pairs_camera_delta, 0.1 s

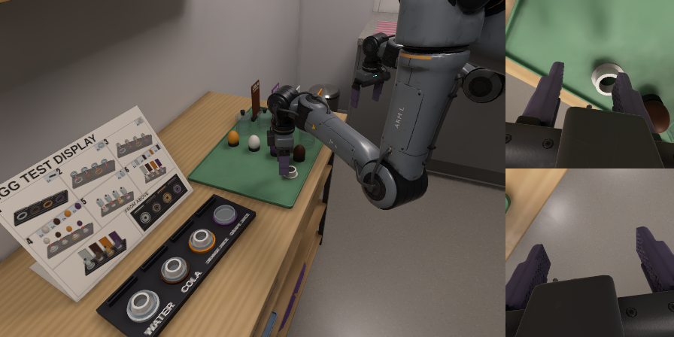R 428 -259 1227, 5 78 63, 89 -31 32, 94. L 91 -13 974, 5 78 62, -2 -62 78, 54. Base. Camera 680, -4 -78 -63

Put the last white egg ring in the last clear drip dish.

R: position x=+0 y=+0 z=+0 | L: position x=+21 y=-14 z=+19 rotation rx=+0.0 ry=+0.2 rz=+0.3 | base forward=+0 left=+0 turn_left=+0.0
